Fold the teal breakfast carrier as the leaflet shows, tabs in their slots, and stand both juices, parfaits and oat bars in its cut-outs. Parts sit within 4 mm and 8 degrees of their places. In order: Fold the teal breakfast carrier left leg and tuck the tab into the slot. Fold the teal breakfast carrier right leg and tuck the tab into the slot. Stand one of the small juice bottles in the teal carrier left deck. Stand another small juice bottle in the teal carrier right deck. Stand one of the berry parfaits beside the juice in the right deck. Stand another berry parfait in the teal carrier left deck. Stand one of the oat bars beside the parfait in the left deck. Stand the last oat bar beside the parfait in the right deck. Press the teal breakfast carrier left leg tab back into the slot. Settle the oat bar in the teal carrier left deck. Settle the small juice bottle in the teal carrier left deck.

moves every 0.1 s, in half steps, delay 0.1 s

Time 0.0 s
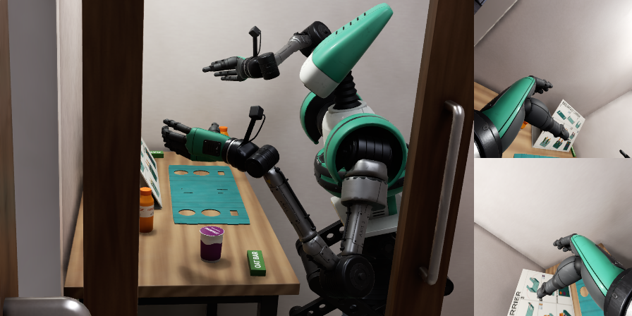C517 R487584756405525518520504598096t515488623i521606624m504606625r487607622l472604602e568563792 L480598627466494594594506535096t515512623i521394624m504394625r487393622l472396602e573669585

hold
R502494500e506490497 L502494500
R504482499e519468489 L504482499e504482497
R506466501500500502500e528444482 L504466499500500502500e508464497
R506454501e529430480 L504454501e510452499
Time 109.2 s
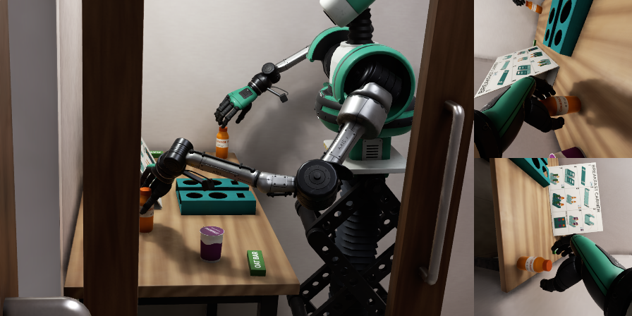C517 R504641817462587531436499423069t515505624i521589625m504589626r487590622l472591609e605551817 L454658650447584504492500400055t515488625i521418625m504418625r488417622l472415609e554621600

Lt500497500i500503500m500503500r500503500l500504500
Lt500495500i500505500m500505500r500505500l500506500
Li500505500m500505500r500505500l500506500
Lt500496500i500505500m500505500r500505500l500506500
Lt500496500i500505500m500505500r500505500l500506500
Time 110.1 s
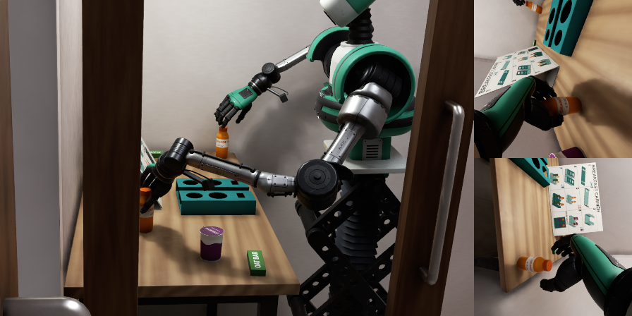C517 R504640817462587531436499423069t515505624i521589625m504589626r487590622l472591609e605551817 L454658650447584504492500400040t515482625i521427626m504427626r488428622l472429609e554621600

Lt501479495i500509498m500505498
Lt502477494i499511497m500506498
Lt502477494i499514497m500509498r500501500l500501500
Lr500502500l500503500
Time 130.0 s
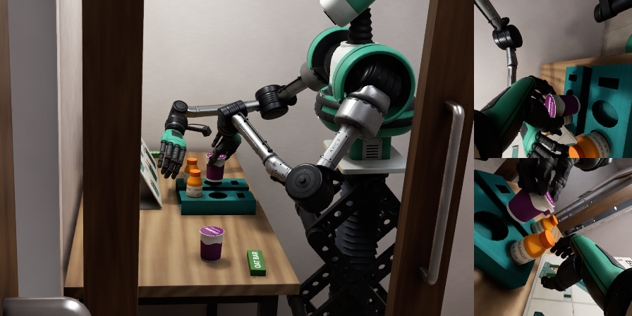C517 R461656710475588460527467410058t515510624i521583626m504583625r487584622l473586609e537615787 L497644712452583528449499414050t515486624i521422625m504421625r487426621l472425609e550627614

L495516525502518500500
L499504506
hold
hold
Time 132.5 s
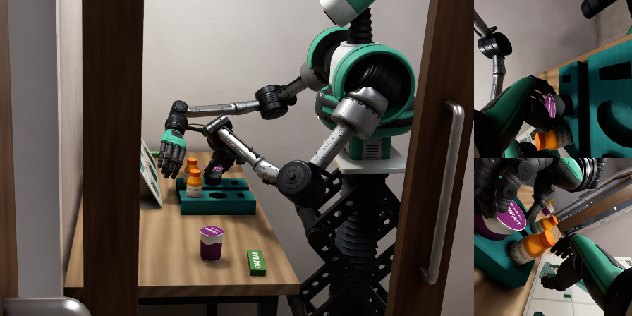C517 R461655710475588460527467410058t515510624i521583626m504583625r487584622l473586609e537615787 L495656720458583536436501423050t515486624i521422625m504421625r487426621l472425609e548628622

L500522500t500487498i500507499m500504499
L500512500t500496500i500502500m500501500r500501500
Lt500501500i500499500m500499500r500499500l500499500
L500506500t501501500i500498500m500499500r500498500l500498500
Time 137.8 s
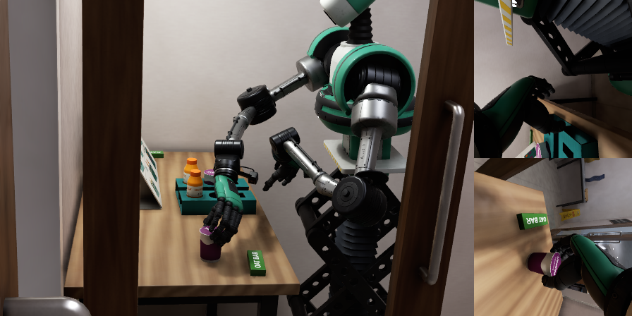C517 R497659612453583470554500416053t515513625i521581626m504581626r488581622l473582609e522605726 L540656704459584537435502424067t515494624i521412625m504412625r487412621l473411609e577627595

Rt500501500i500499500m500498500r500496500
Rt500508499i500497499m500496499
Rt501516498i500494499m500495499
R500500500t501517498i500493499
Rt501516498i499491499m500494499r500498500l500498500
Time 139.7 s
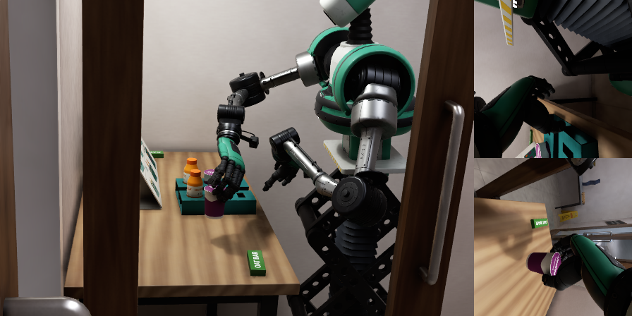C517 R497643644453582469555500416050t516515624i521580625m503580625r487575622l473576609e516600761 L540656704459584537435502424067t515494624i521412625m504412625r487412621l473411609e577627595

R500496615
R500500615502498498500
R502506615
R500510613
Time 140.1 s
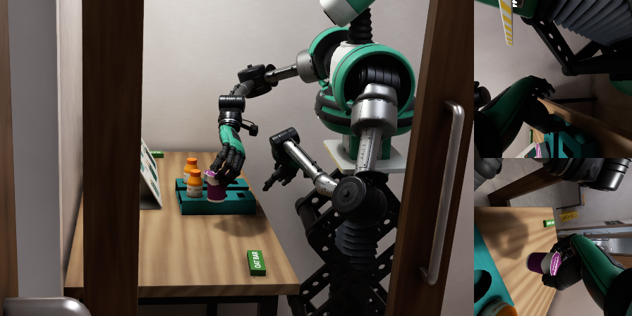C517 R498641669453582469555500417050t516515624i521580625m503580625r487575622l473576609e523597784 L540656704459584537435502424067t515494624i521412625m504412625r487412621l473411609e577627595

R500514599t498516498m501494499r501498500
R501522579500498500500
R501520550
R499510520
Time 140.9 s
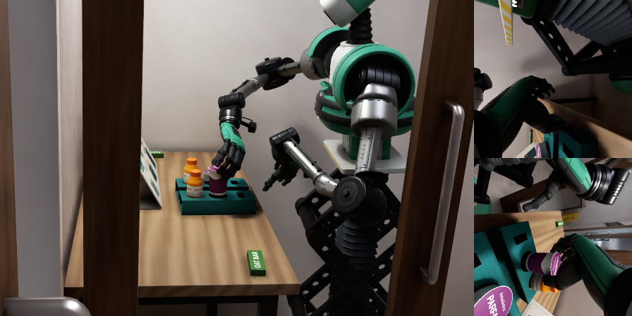C517 R498646693453583468556500417050t514515624i521580625m504580625r488575622l473576609e537594803 L540656704459584537435502424067t515494624i521412625m504412625r487412621l473411609e577627595

R501500504
R503504506
R505506505502500500500
R505508505t501517498
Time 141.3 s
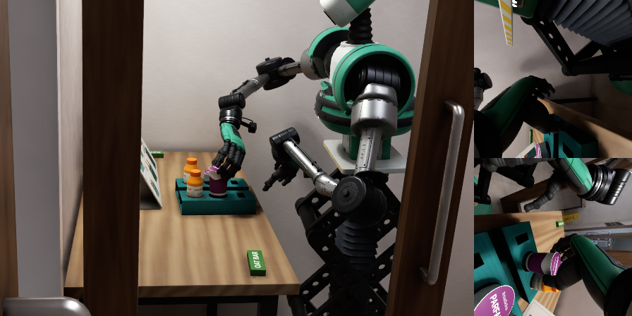C517 R498647693453583468556500417050t514515624i521580625m504580625r488575622l473576609e537594803 L540656704459584537435502424067t515494624i521412625m504412625r487412621l473411609e577627595

R502508502
R500508498
R497506494
R497508494
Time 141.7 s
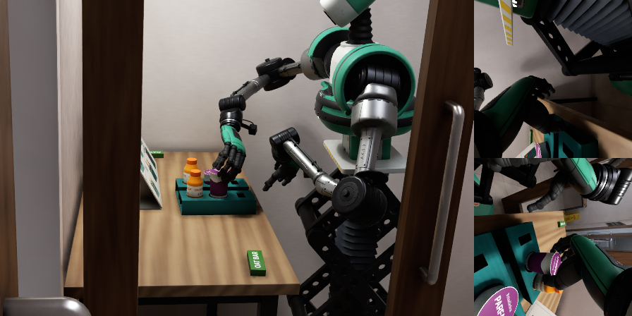C517 R499648694453583469556501417050t515515625i521580625m504580625r488575622l473576609e537594803 L540656704459584537435502424067t515494624i521412625m504412625r487412621l473411609e577627595

R499508496
R502508502
R503506504
hold
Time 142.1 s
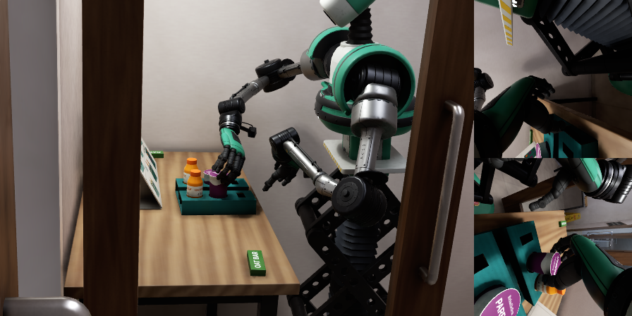C517 R498651693454583469556501417050t515515625i521580625m504580625r488575622l473576609e537595802 L540656704459584537435502424067t515494624i521412625m504412625r487412621l473411609e577627595

hold
hold
R500510498
R500520498
R502524500498502500500
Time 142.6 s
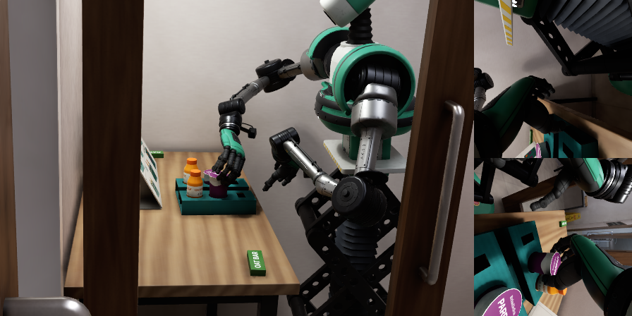C517 R498652693454583469556501417050t515515625i521580625m504580625r488575622l473576609e537596802 L540656704459584537435502424067t515494624i521412625m504412625r487412621l473411609e577627595

R502524500
R502524498e497504496
R500522498t500513498i500494499m500496499
R500514498t500504500i500498500m500499500r500499500
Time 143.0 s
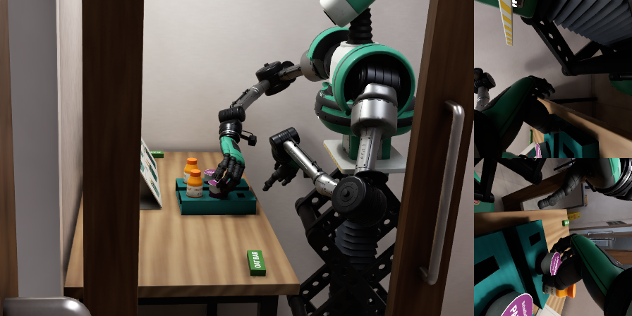C517 R499657693453583469556500417050t515515625i521580625m504580625r488575622l473576609e537598801 L540656704459584537435502424067t515494624i521412625m504412625r487412621l473411609e577627595

Rt500499500i500501500m500501500r500501500l500501500
Rt500499500i500502500m500502500r500502500l500502500
Rt501499500i500502500m500502500r500503500l500503500
Rt501498500i500503500m500503500r500503500l500503500
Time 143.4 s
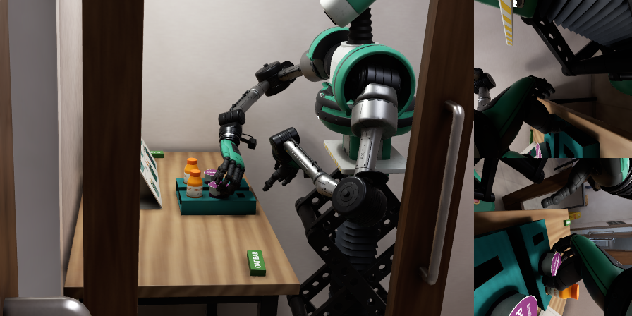C517 R498659693453582469555500417053t515512625i521581625m504581625r488576622l473577609e537598801 L540656704459584537435502424067t515494624i521412625m504412625r487412621l473411609e577628595

Rt500494500i500506500m500506500r500507500l500507500
Rt500493500i500506500r500511500l500508500
Rt500495500
Rt500498500
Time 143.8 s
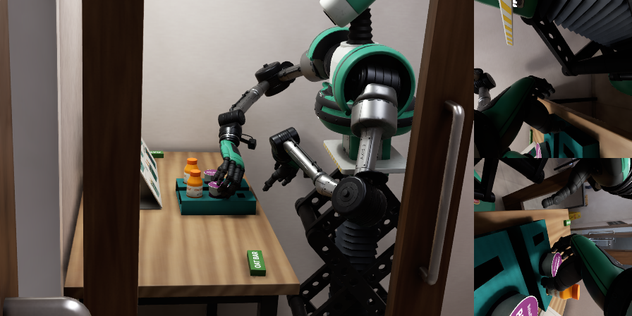C517 R498659693453583469556500417064t515507625i521586625m504587625r488584622l473585609e537598801 L540656704459584537435502424067t515494624i521412625m504412625r487412621l473411609e577628595

hold
hold
R502484502
R505468503
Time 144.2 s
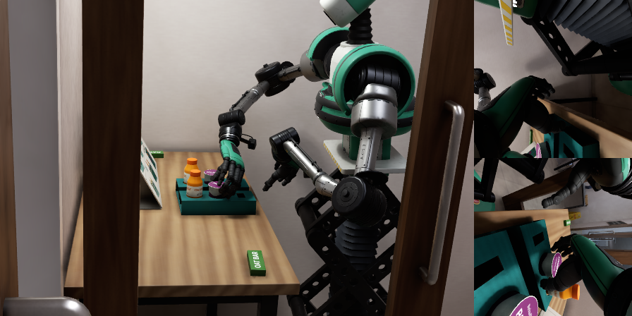C517 R499659693453583469556500417067t515505625i521588625m504587625r488589622l473587609e537598801 L540656704459584537435502424067t515494624i521412625m504412625r487412621l473411609e577628595

R505462505
R505466505
R502480502
hold
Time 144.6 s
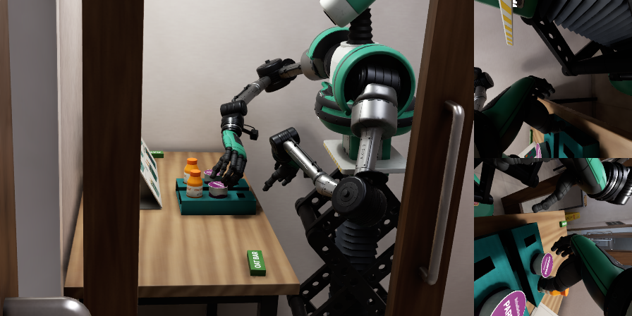C517 R500651694453582468556500417067t515505625i521588625m504587625r488589622l473587609e538595803 L540656704459584537435502424067t515494624i521412625m504412625r487412621l473411609e577628595

R500500500
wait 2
R498500500 L498500500 B499500500
R496500499 L495500497 B498499501
R493498497 L491498495 B496498502
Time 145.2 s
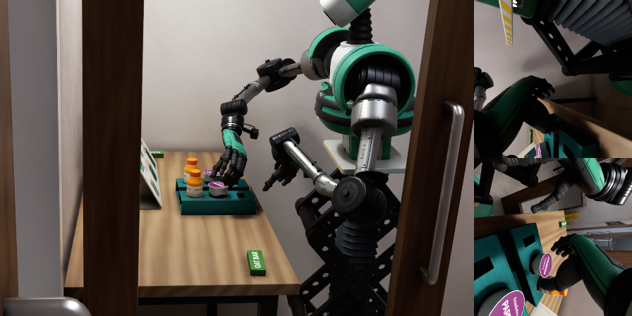C517 R500651694453583469556500417067t515505625i521588625m504587625r488589622l473587609e538595803 L540657704459584537435502424067t515494624i521412625m504412625r487412621l473411609e577628595

R489498495 L489498495 B494497502
R487498496500502502500 L487500496500502500500 B493496503
R485498494 L485500492 B492495504
R481500493500502500500 L481500491 B490494504
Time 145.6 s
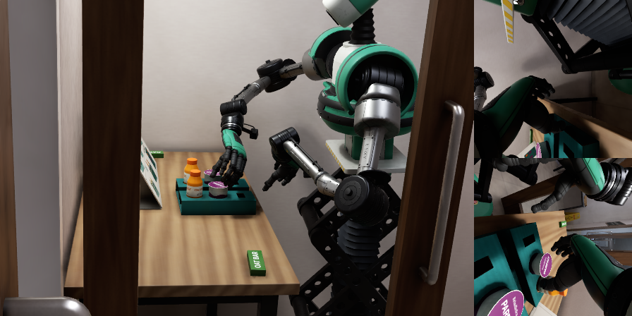C517 R500651694453582469556500417067t515505625i521588625m504587625r488589622l473587609e538596803 L540656704459584537435502424067t515494624i521412625m504412625r487412621l473411609e579627596

R479500493 L478498489500502500500 B489494504
R477498493500502500500 L478498489 B488494505
R475500491 L476500489500502502500 B487493505
R474500489500502500500 L476500487 B487493505
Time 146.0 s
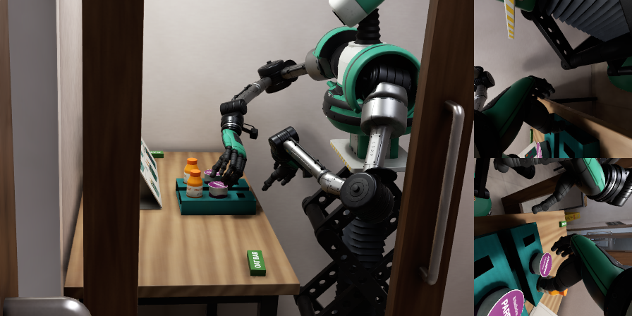C517 R499651694453583469556500417067t515505625i521588625m504587625r488589622l473587609e539596803 L539656704459584537435502424067t515494624i521412625m504412625r487412621l473411609e583626598

R475498491 L474498487500502500500 B486493505
R473500491500502500500 L472498487 B486492506
R473500491500504502500 L472498487500502500500 B486492506
R471498491 L473498489500502500500 B486492506
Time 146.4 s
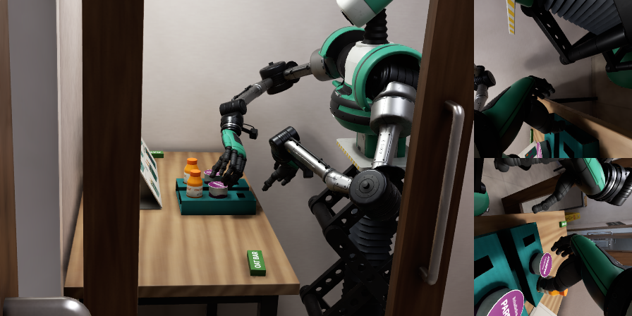C517 R499651693453583469556500417067t515505625i521588625m504587625r488589622l473587609e541597802 L539657703459583537436502424067t515494624i521412625m504412625r487412621l473411609e588625601

R473498491500502500500 L473500489500502500500 B486492506
R475500492500502500500e489496485 L475498488500502500500 B486493505
R475500492 L477498488500502500500 B487493505
R477498490500502500500 L479500488500502500500 B488493505
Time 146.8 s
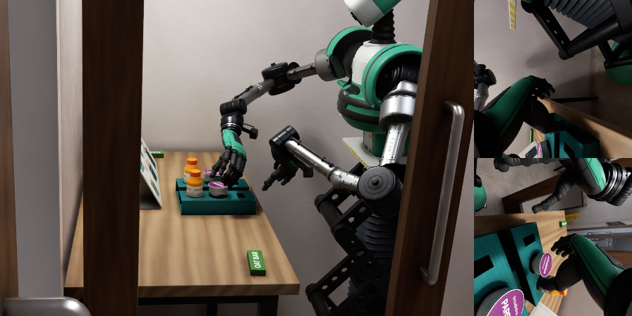C517 R499651694453583469556500417067t515505625i521588625m504587625r488589622l473587609e542597801 L539656704459583537436502424067t515494624i521412625m504412625r487412621l473411609e592624605

R479500492 L479500490500502500500 B490494504
R479500494500502500500 L479498492 B491495504
R483500493 L483498491500502500500 B492496503
R488500495500502500500 L487500493 B493497503
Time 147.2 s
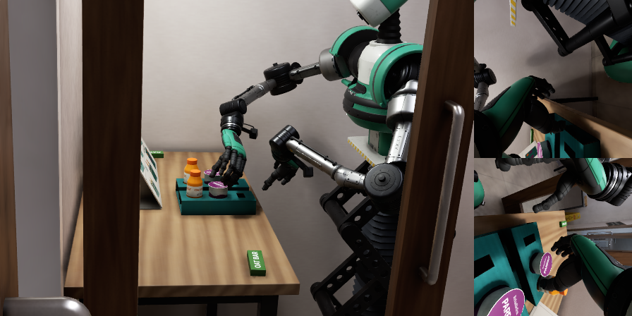C517 R499651694453583469556500417067t515505625i521588625m504587625r488589622l473587609e543598800 L539656704459583537436502424067t515494624i521412625m504412625r487412621l473411609e596623608

R492498497 L492500495 B494497502
R494498498 L494500496 B496498501
R496500500
hold
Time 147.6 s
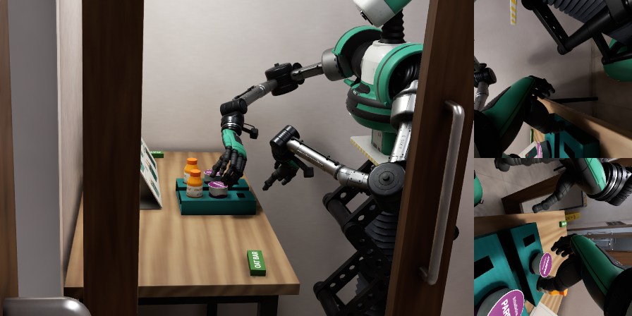C517 R500651694453583469556500417067t515505625i521588625m504587625r488589622l473587609e545598800 L540656704459583537435502424067t515494624i521412625m504412625r487412621l473411609e598623609

L498500498
hold
hold
hold
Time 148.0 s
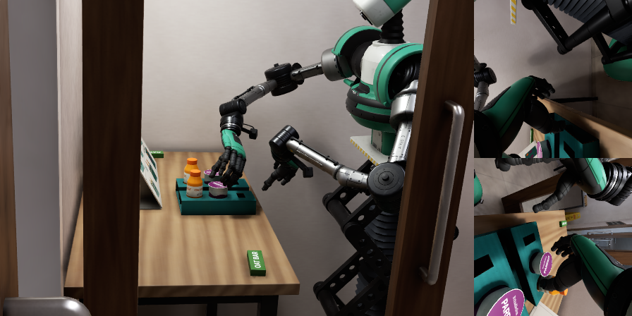C517 R499651694453583469556500417067t515505625i521588625m504587625r488589622l473587609e545598800 L539657704459583537435502424067t515494624i521412625m504412625r487412621l473411609e598623609

Le513520517
Le527540540
L502500500e534550554
L502500502e534548562
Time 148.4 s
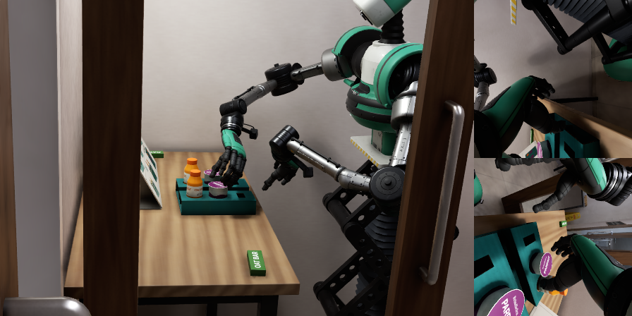C517 R499651694453583469556500417067t515505625i521588625m504587625r488589622l473587609e545598800 L539656704459583537435502424067t515494624i521412625m504412625r487412621l473411609e601627613

L502502502e533544566
Le531540572
L502502500e527536574
Le518522551
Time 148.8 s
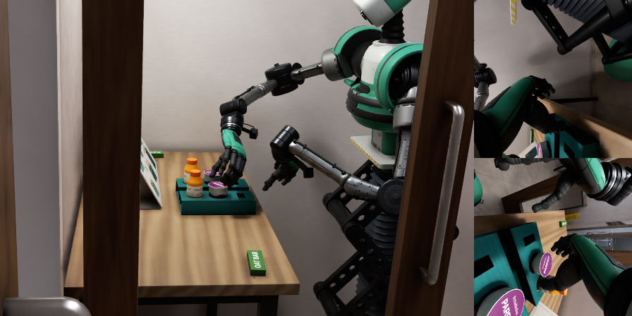C517 R499651694453583469556500417067t515505625i521588625m504587625r488589622l473587609e545598800 L539656704459583537436502424067t515494624i521412625m504412625r487412621l473411609e608637627

hold
hold
hold
R497474510498512494500 L497494478496486494500t500497500i500504500m500503500r500504500l500502500
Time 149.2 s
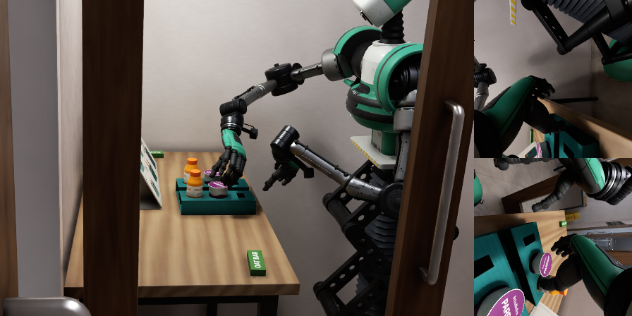C517 R499651694453583469556500417067t515505625i521588625m504587625r488589622l473587609e545598800 L539657704459583536436502423067t515494624i521412625m504412625r487412621l473411609e611640634

R494448524493528488500 L493488452493468490500t500495500i500506500m500505500r500505500l500503500
R491442541489546481500 L491488428491452485500t500495500m500505500r500505500l500502500e533496486
R490448555482560477500 L488490411491442481500t500498500i500501500m500501500l499501499e535496488
R488458563478566477500 L485492405492436476500t500493500i500504500m500502500l499499498e531496488
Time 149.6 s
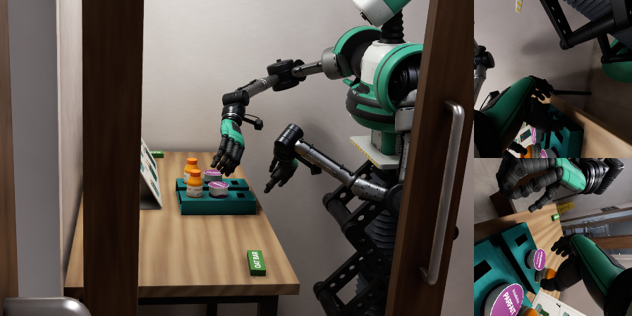C517 R498643699455585474538492408067t515505625i521588625m504587625r488589622l473587609e547594806 L538655694458588524454502411058t515490624i521417625m504417625r487417621l474417611e614639631

R488470563476566478500 L483494405494434476500t500499500i500501500m500501500l499496498e523496490
R488486557475562480500 L481494401496436476500t500494500i500504500m500503500l499499498e518496493
R491498547475556486500 L479496393498436476500t500502500i500499500m500501500e510496493
R496502526483536493500 L478496387502434476500e504498496
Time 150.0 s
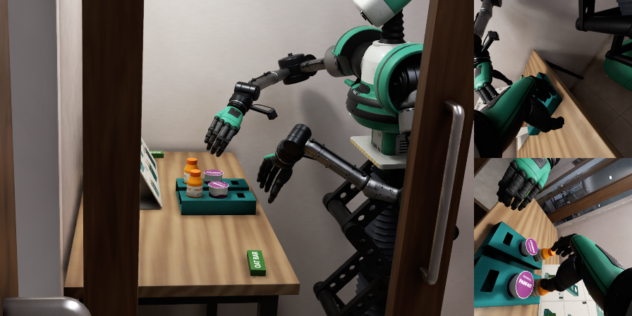C517 R496636713458588480489473404067t515505625i521588625m504587625r488589622l473587609e557592819 L534654672469595502501502400052t515486624i521420625m504418625r487418621l473415609e620638629

R499502508 L478498383504434476500e498498494
L478498381508436477500t500501500e494498494
L478500381511436479500e487498493
R500500500 L480502383515436481500e485498493
